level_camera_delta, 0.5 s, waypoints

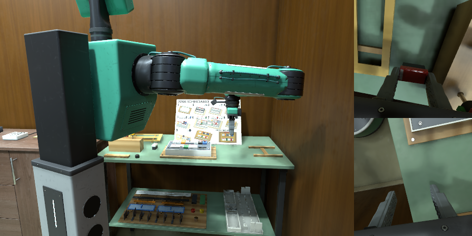R 267 302 1164, -1 100 -1, 15 1 99, 56. L -326 388 1447, 0 100 0, -7 0 -100, 44. Base. Camera 459, 0 20 98, 100 2 0

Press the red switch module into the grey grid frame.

R501500500500500500500 L614460511499500501484 B500500500
